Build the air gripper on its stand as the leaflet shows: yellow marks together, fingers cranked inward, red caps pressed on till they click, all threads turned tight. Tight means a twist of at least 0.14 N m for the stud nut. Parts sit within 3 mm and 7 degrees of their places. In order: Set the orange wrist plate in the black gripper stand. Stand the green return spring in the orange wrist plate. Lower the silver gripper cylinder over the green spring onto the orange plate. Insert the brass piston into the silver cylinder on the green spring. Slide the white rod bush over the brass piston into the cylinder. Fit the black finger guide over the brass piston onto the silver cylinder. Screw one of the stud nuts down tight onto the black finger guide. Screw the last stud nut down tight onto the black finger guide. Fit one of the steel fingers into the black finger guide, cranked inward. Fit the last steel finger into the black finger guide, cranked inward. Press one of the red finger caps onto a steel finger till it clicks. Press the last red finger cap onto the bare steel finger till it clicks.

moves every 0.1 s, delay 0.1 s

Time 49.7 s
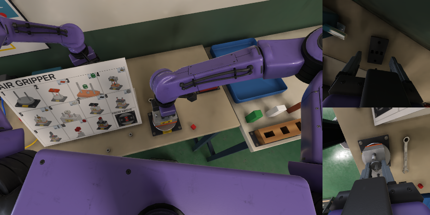C566 R503647307500600500476500597030e580558302 L418657365500600500585500553079e401548304 E506566

L500530501500501500500
L500526501
L500516501
hold
L500502500
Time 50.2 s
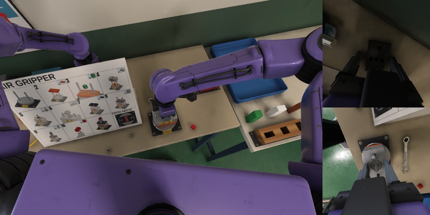C566 R503647307500600500476500597042e580558301 L418667366500600499585500552079e403554307 E506566

L500500500500500500460e497503499
L500500500500500500460
L500500500500500500460
L501500500500500500490
L501500500500500500490
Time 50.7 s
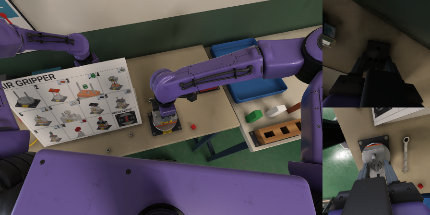C566 R503647307500600500476500597042e580558302 L418668366500600500585500552053e402555307 E506566

L501500500500500500490
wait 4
R508484502 L515492499
R518469504 L532484498
R536462509e540480482 L552476498
R554466512500500500528e553486474 L564474497
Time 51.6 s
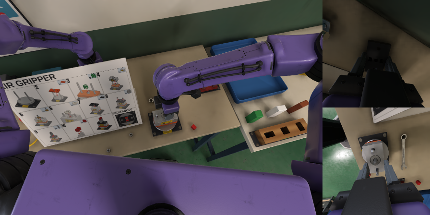C566 R507641308500600500476500597042e583555300 L425665365500600500585500552054e405553307 E506566

R566473515e561492467 L571474496
R571478517e561495461 L572475496
R571481518e556499458 L571475497
R571482518e551502455 L570476496
R572484518e545505454 L571476497
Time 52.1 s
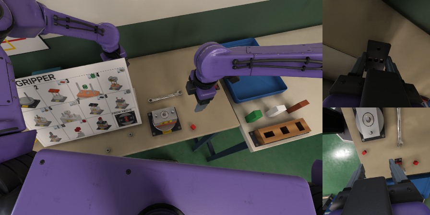C566 R534630315499600500476499597070e607551286 L454654364499600500585501552054e419544311 E506566

R571488517e539509456 L572476496
R561498514 L572476496
R546508511 L570476493500502499500e539494500
R527510506 L560477481500515499500e527491497
L547479466500529499500e513487494
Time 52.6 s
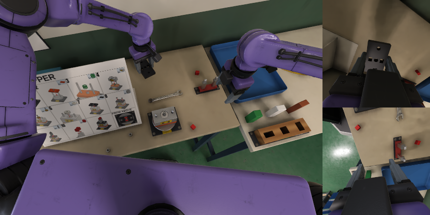C566 R559628321499600500476500597070e622555269 L484644362500600500586501551054e437540312 E506566

L532481449500544499500e498481491
L521483437500553500500e489480490
L515484431500558500500e484481490
L513485431500560500500e484485491
R500501500 L513486432499560500500e485489493
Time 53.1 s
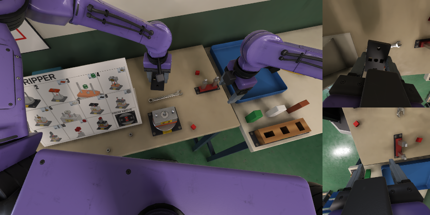C566 R561628322500600500476500597070e623556268 L497636339500600501599500483054e438532309 E506566

L512487434499560500500e488493495
L511491436499559500500e492498498
L510497440499557500500e497503501
L507505456499549500500e500510506
L504512474499539500500e502513508
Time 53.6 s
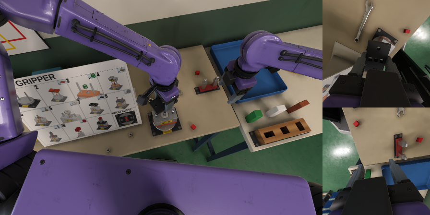C566 R561629322500600500476500597070e623556268 L502633311500600500550500413054e433529306 E506566

L502511489500524500500e501512507
hold
hold
hold
hold
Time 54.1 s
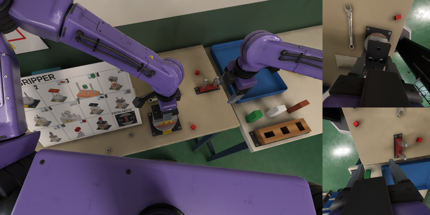C566 R561629322500600500476500597070e623556268 L503636307500600500524500403054e434533308 E506566

hold
hold
L500502501
L500504500
L500506500
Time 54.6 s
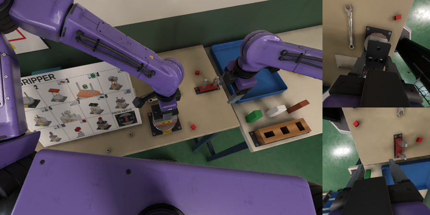C566 R561629322500600500476500597070e623556268 L503636307500600500524500403054e434533309 E506566

L500506500
L500506500
L500506500
L500506500
L500506500
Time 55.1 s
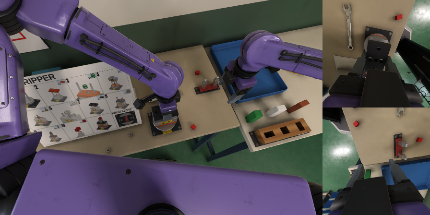C566 R561629322500600500476500597070e623556268 L503639307500600500524500403054e435534309 E506566

L500506500
L500506500
L500506500
L500506500
L500506500
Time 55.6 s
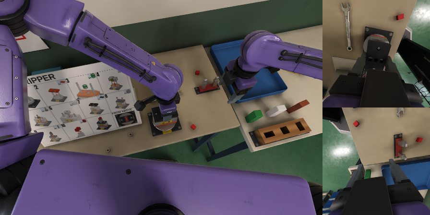C566 R561629322500600500476500597070e623556268 L503642307500600500524500403054e437536310 E506566

L500506499
L500506499
L500506499
L499506500
hold
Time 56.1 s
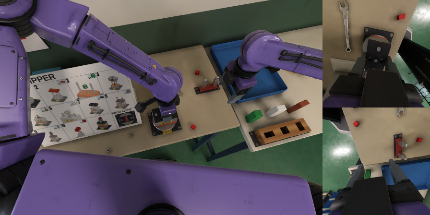C566 R561629322500600500476500597070e623556268 L503645307500600500524500403054e438537311 E506566

hold
hold
L500500500500500500518
hold
hold
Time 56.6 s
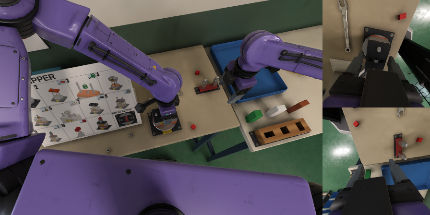C566 R561629322500600500476500597070e623556268 L503646307500600500524500403072e438538311 E506566

hold
L500498499
L500486499e493495498
L500470500e487487493
L500461500e484482490
L500460500e485481489
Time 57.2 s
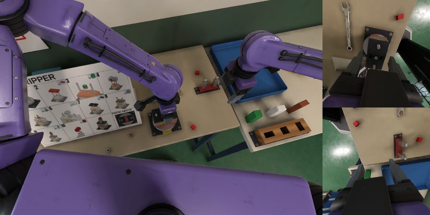C566 R561629322500600500476500597070e623556268 L503640307500600500524500403072e436536310 E506566

L500472499
hold
hold
hold
hold
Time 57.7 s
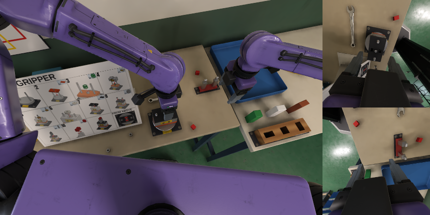C566 R561629322500600500476500597070e623556268 L503631307500600500524500403072e432531307 E506566

hold
B499500503
B497500515
B494500532
R498499500 L498499500 B491500549
L497499499500499500500 B488499560
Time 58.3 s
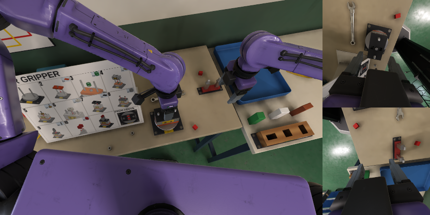C566 R561629322500600500476500597070e623556268 L503631307500600500524500403072e432531307 E506566

R497499500500499500500 L497499499 B487499566
B487499566
B488499561
B489499551
B492500536
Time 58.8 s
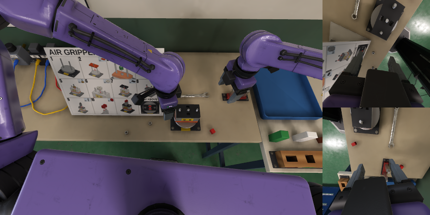C566 R561629322500600500475500597070e624556268 L503631307500600500525500403072e433531307 E506566

R501500499 B496500519
hold
R503501500500501500500 L502501501
hold
L501500500
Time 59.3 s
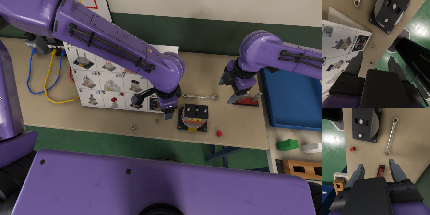C566 R561629322500600500475500597070e623556268 L503631307500600500525500403072e432531307 E506566

R499499499500500500500
hold
hold
hold
R512501503500515500468 L496514500500489500468
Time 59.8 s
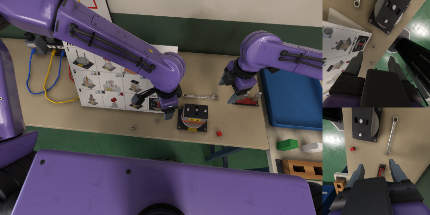C566 R561629322500600500476500597070e624556268 L503631307500600500525500403072e433531307 E506566

R525502507500531500500 L490529501500476500500
R538503510500547500500 L485546501500463500500e515507505
R545505512500555500500 L483552501500454500500e519509506
R553506514500559500500 L484550501500449500500e523508505
R557507515500560500500 L487542501500449500500e526505502
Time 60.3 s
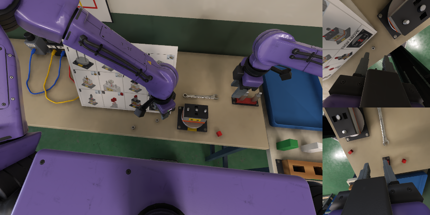C566 R572630324500600500522500598038e626556263 L499644307500600500559500419040e437533309 E506566

R557508515500560500500 L491530500501456500500e523502500
R553510513500561499500 L495520500501465500500e519501499
R543512511500560499500 L498510500501479500500e511499499
R533513509500558499500 L499504501500490500500e505499499
R520514506500550500500
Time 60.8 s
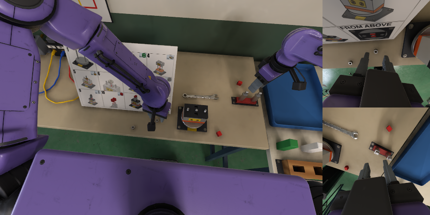C566 R595634330500600500590500543038e629558256 L495657308499600500594501467040e446534309 E506566

R511514503500540500500
R504509501500525500500
hold
R500501500
hold
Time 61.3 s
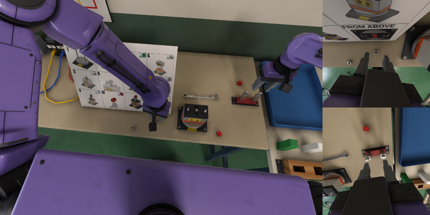C566 R601638332500600500599500490038e629558257 L495657308499600500595501469040e447534309 E506566

hold
L500513500500493499500
L500525500500486499500
L499530500500485499500
L500526500500488500500e518515504
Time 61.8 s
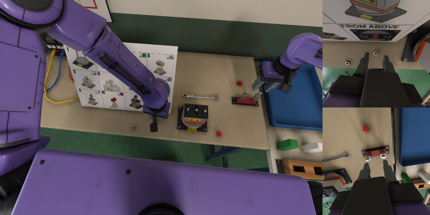C566 R601639332500600500599500489038e629558257 L495661308500600500597500476040e450536309 E506566

Re501503499 L500517500
hold
hold
L499500499500500499460
hold
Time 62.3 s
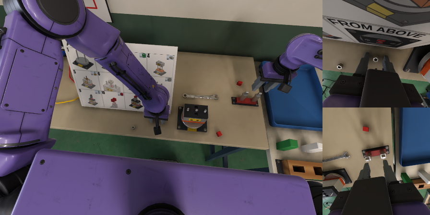C566 R601639332500600500599500490038e629559257 L495668308500600500599500486040e454540310 E506566

hold
hold
hold
hold
L503481500500487500500
L508462501500472501500e495471486
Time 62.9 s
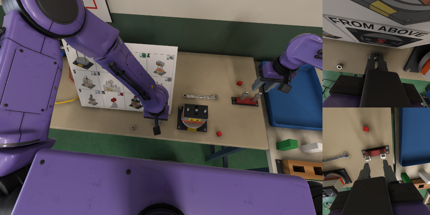C566 R601639332500600500599500490038e629559257 L495668308501600500599499487012e454540310 E506566

L519446502500457501500e497461479
L531441502500449501500e502463476
L544443503500448500500e512469475
L554448505500450500500e521477476
L560456505499450500500e531485477
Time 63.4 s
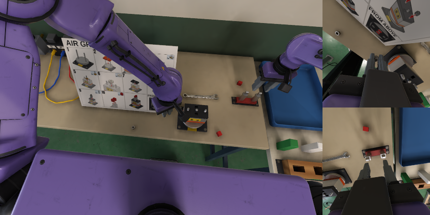C566 R601639332500600500599500490038e629559257 L507645309500600501587500550012e454526302 E506566

L559465505499449499500e536491477
L545482503500454499500e534497481
L528498501500462499500e526502489
L512505501500476499500e514504496
Le506503500
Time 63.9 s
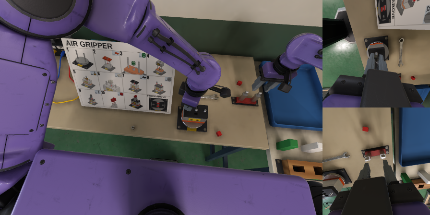C566 R601639332500600500599500490038e629559257 L526636310500600500537500593012e467522294 E506566

L500501501500496500500
hold
hold
hold
L500501500
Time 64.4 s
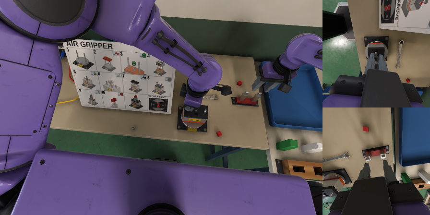C566 R601639332500600500599500490038e629559257 L527637311500600500531500595012e469523293 E506566

L499504500e499503503
L498506500e499505504
L499507499e499505505
L499507499e501504503
L500506499e502503502
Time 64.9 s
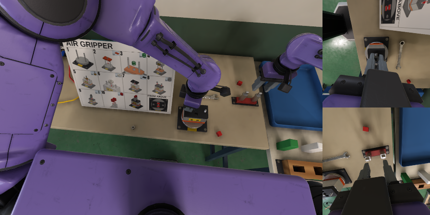C566 R601639332500600500599500490038e629559257 L527638310500600500531500595012e469524294 E506566

L500506500e502503501
L500506500e502504502
L500507500e500505504
L500506500e499505505
hold
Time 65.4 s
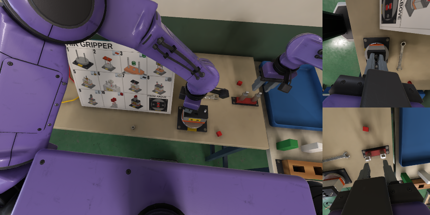C566 R601639332500600500599500490038e629559257 L526641310500600500531500595012e470526295 E506566

hold
hold
L500500499500524500500
L500500499500548500500e484512517
L500500499500567500500
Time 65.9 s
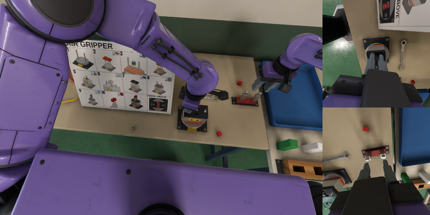C566 R601639332500600500599500490038e629559257 L526642311500600500544500590012e469527297 E506566

L500500499500572500500e475522526
L500500499500574500500
L500500499499574500500e476526524
L499500499499574500500
L499500499499574500500e479528519
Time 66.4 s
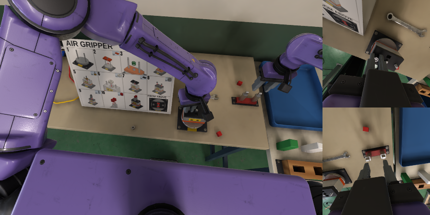C566 R601639332500600500599500490038e629559257 L526642310500600501600500505012e460535306 E506566

L499500499500574500500e481530517
L499500499500574500500
L499500499500574500500e485528512
L499500499500574501500e486529511
L499500499500573501500
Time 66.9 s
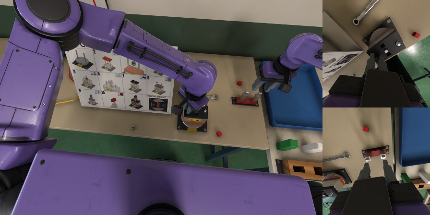C566 R601639332500600500599500490038e629559256 L526642310500600500549500413012e452547313 E506566

L499500500500573501500e488528508
L499500500500574500500
L499500500500574500500e491526505
L499500500500574500500
L499500500500573500500e493524503
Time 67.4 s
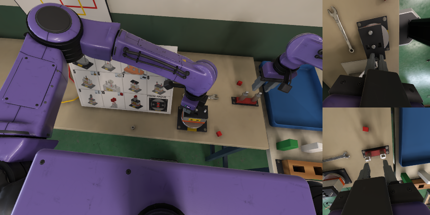C566 R601639332500600500599500490038e629559257 L526642310500600500445500417012e447558317 E506566

L500500500501573500500e495524502
L500500500501573500500e495525502
L500500500500574500500
L500500500500574500500e495523500
L500500500500573500500
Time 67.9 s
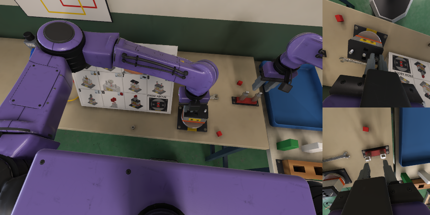C566 R601638332500600500599500490038e629559257 L526642311500600500401500511012e445568317 E506566

L500500500500573500500e495522499
L500500500500573500500e497522498
L500500500500573500500
L500500499500573500500e498522497
L500500499500573500500
